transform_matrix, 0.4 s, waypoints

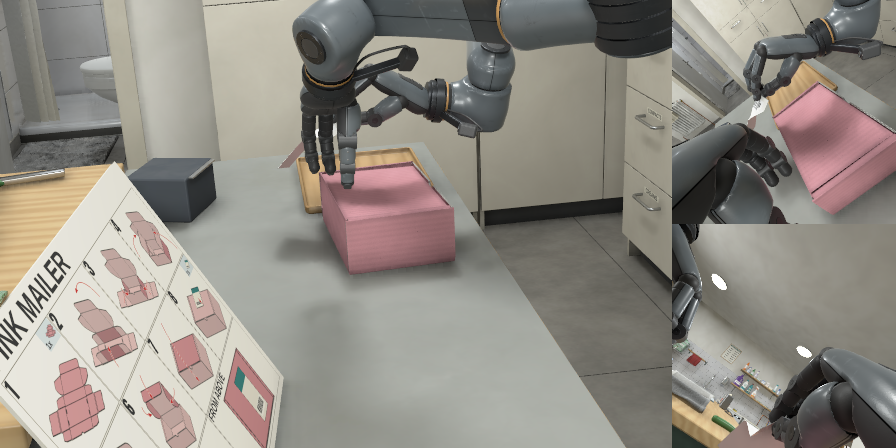R 542 -79 959, 88 2 -47, 47 -1 88, 0, tips 16 43 122, 24 51 124, 6 51 123, -12 45 119. L 542 118 940, 0 1 -100, -14 99 1, 50, tips 16 -13 124, 27 -80 124, 6 -80 125, -16 -81 121. Base. Camera 556 1354 1321, 0 -94 -35, -100 3 -7
right matrix: -0.016 0.467 0.884 0.542 1.000 -0.008 0.023 -0.079 0.018 0.884 -0.467 0.959; gripper: 0.000; thumb: 0.016 0.043 0.122; index: 0.024 0.051 0.124; middle: 0.006 0.051 0.123; ring: -0.012 0.045 0.119
left matrix: -0.990 -0.144 -0.005 0.542 -0.144 0.989 0.014 0.118 0.003 0.015 -1.000 0.940; gripper: 0.050; thumb: 0.016 -0.013 0.124; index: 0.027 -0.080 0.124; middle: 0.006 -0.080 0.125; ring: -0.016 -0.081 0.121
base: 0.000 0.000 0.000

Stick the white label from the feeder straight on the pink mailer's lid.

right matrix: -0.116 0.431 0.895 0.476 0.993 0.044 0.108 -0.037 0.007 0.901 -0.433 0.955; thumb: 0.022 0.063 0.112; index: 0.023 0.034 0.115; middle: 0.006 0.043 0.119; ring: -0.013 0.045 0.119
left matrix: -0.990 -0.144 -0.005 0.542 -0.144 0.989 0.014 0.117 0.003 0.015 -1.000 0.940; index: 0.026 -0.080 0.124; ring: -0.016 -0.080 0.121
base: 0.000 0.000 -0.001
